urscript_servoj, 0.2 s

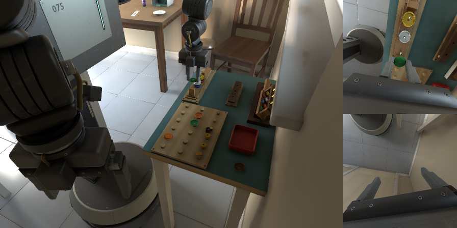R joints 132 46 -126 110 -77 24 -150, 480 -369 273, 0 0 -100, 88 47 0, 110. L joints 103 39 -120 134 -67 -8 95, 383 264 92, 0 0 -100, 100 7 0, 31. Torso joints 689. Camera 696 -455 588, -39 64 -66, 88 48 -5
servoj([2.2996, 0.8110, -2.2037, 1.9267, -1.3385, 0.4255, -2.6175]) # right
rq_move(0) # right
servoj([1.7979, 0.6839, -2.0959, 2.3404, -1.1711, -0.1317, 1.6581]) # left
rq_move(182) # left
set_torso([0.689])

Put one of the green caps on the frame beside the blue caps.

servoj([2.2982, 0.8120, -2.2050, 1.9251, -1.3380, 0.4242, -2.6198]) # right
servoj([1.7797, 0.7194, -2.1176, 2.3288, -1.1659, -0.1583, 1.6040]) # left
rq_move(205) # left
